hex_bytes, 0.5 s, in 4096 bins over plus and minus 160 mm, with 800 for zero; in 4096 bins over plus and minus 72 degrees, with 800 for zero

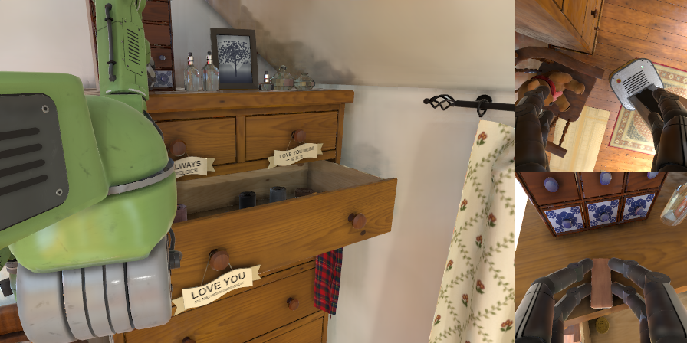R -309 19 864, -21 64 74, 96 0 28, 17, tips 19 -17 146, 18 17 146, -18 19 147, -18 -19 147. L -454 521 606, 8 99 8, 65 1 -76, 126, tips 18 74 147, 18 -74 147, -18 -74 147, -18 74 147. Camera 1608, 0 28 96, 100 -1 0

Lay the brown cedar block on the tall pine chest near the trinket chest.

800800800800800800ACA8007558008008AA8028008B381880074F817800800800800800800000800800800800800800800800800800800800
